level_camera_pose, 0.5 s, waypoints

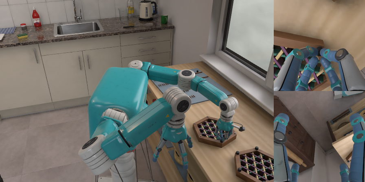R 108 630 640, 0 100 0, 90 0 43, 126, tips 0 -73 123, 72 0 123, 0 72 123, -72 0 123. L 433 912 1023, 0 100 0, 4 0 -100, 9, tips 0 11 123, 12 0 123, 0 -12 123, -12 0 123. Base. Camera 974, -1 51 86, 100 3 0
R527657410500600500590500543126t500500500i500500500m500500500r500500500 L608728506500600500504500400009t500500500i500500500m500500500r500500500 B500500500

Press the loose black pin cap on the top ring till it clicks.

L608730506500600500504500400000t500493500i493500500m500506500r507500500
